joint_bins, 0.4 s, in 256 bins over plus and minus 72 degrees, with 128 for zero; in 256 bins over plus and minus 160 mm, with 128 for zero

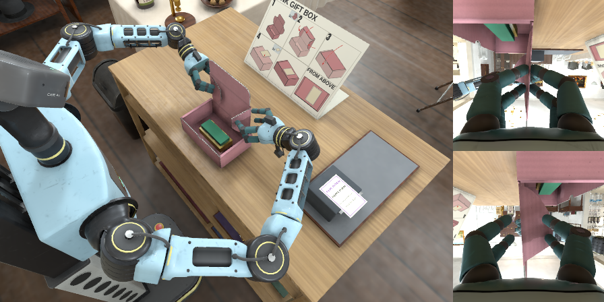R joints 68 42 -68 79 -46 66 16, 536 -57 997, -7 91 -41, -100 -8 0, 45, tips 19 -33 130, 19 29 130, -19 36 130, -19 -32 130. L joints 84 56 -92 84 -27 59 7, 536 127 998, 4 -91 -41, 100 4 -1, 0, tips 19 9 128, 19 -6 127, -19 -10 127, -19 7 128. Torso joints 656. Base. Camera 147 -463 1715, 32 43 -85, 79 -61 -1

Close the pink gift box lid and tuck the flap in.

132 136 131 126 129 138 127 109 128 128 128 128 128 128 128 120 129 128 128 128 128 128 128 128 128 128 128 0 128 128 128 128 128 128 128 128 128 128 128 128 128 128 128 128
